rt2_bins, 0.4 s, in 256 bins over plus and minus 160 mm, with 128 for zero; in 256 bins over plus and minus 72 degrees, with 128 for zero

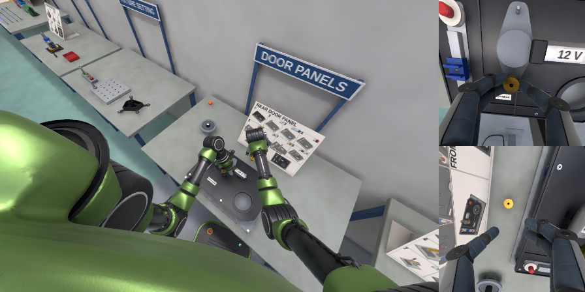R 606 27 131, 0 0 -100, -100 0 0, 43, tips 0 -30 145, 12 29 146, -12 29 146. L 425 131 110, 3 4 -100, -31 -95 -4, 17, tips 0 19 144, 12 -15 146, -12 -16 146. Base. Camera 98 27 929, 49 19 -85, 37 -93 0

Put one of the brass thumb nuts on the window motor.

0 128 128 128 128 128 128 169 128 128 128 128 128 128 128 128 128 129 128 129 128 128 128 222 128 137 131 128 119 131 128 120 130 128 128 128
